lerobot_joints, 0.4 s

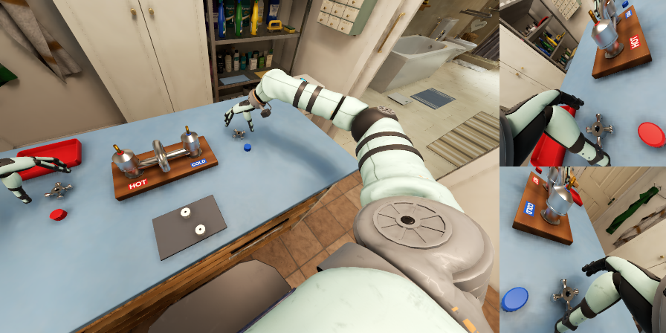R joints 63 69 -50 84 114 -64 -5, 594 -288 49, 0 1 -100, 70 71 0, 81, tips 13 -11 103, 20 89 104, 6 90 105. L joints 82 74 -80 85 125 -48 -14, 594 280 49, 0 0 -100, -69 72 0, 81, tips 13 10 103, 20 -88 105, 6 -90 106. Torso joints 212. Base. Camera 149 -41 466, 49 -36 -79, -49 -87 8
{"right_j1.pos": 62.8, "right_j2.pos": 68.8, "right_j3.pos": -49.9, "right_j4.pos": 84.4, "right_j5.pos": 113.6, "right_j6.pos": -64.2, "right_j7.pos": -5.1, "right_grip.pos": 100, "right_thumb_x.pos": 12.9, "right_thumb_y.pos": -10.7, "right_thumb_z.pos": 103.1, "right_index_x.pos": 19.9, "right_index_y.pos": 88.9, "right_index_z.pos": 104.4, "right_middle_x.pos": 5.6, "right_middle_y.pos": 89.6, "right_middle_z.pos": 105.2, "left_j1.pos": 81.8, "left_j2.pos": 73.7, "left_j3.pos": -80.4, "left_j4.pos": 85.3, "left_j5.pos": 124.6, "left_j6.pos": -48.0, "left_j7.pos": -13.7, "left_grip.pos": 100, "left_thumb_x.pos": 12.7, "left_thumb_y.pos": 10.4, "left_thumb_z.pos": 103.0, "left_index_x.pos": 20.0, "left_index_y.pos": -87.5, "left_index_z.pos": 104.9, "left_middle_x.pos": 5.8, "left_middle_y.pos": -89.8, "left_middle_z.pos": 105.5, "t1.pos": 211.7, "forward.pos": 0.0, "left.pos": 0.0, "turn_left.pos": 0.0}

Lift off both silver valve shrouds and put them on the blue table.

{"right_j1.pos": 72.1, "right_j2.pos": 71.9, "right_j3.pos": -55.2, "right_j4.pos": 97.2, "right_j5.pos": 100.2, "right_j6.pos": -66.0, "right_j7.pos": 30.1, "right_grip.pos": 90, "right_thumb_x.pos": 12.9, "right_thumb_y.pos": -2.7, "right_thumb_z.pos": 104.1, "right_index_x.pos": 19.8, "right_index_y.pos": 81.2, "right_index_z.pos": 104.9, "right_middle_x.pos": 5.5, "right_middle_y.pos": 82.7, "right_middle_z.pos": 105.1, "left_j1.pos": 89.2, "left_j2.pos": 73.6, "left_j3.pos": -80.3, "left_j4.pos": 90.3, "left_j5.pos": 123.8, "left_j6.pos": -53.4, "left_j7.pos": -4.4, "left_grip.pos": 91, "left_thumb_x.pos": 12.7, "left_thumb_y.pos": 2.4, "left_thumb_z.pos": 105.0, "left_index_x.pos": 20.0, "left_index_y.pos": -82.5, "left_index_z.pos": 105.9, "left_middle_x.pos": 5.7, "left_middle_y.pos": -83.8, "left_middle_z.pos": 105.5, "t1.pos": 211.8, "forward.pos": 0.0, "left.pos": 0.0, "turn_left.pos": 0.0}
